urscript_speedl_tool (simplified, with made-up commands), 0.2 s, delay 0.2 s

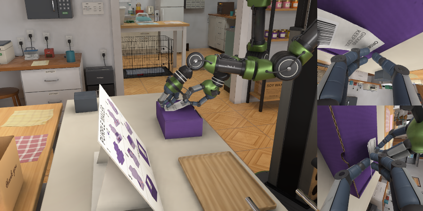R 123 437 1195, -89 44 -14, -43 -90 -7, 0, tips 0 -6 145, 12 7 146, -12 7 146. L 24 444 1180, -32 86 39, -73 4 -68, 6, tips 0 12 146, 12 -9 144, -12 -12 147. Base. Camera 545, 0 36 93, 100 1 0

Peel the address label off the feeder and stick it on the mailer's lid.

right: speedl(in_tool([0.000, 0.006, -0.003, 0.00, 0.00, 0.00]), a=5)
right: rq_move(252)
right: set_thumb([0.000, -0.023, 0.001])
right: set_index([0.000, 0.021, 0.000])
right: set_middle([0.000, 0.021, 0.000])
left: speedl(in_tool([0.002, 0.005, 0.002, 0.00, 0.00, 0.00]), a=5)
left: rq_move(237)
left: set_thumb([0.000, 0.000, 0.000])
left: set_index([0.000, -0.005, 0.006])
left: set_middle([0.000, 0.000, 0.000])
set_base([0.000, 0.000, 0.00])
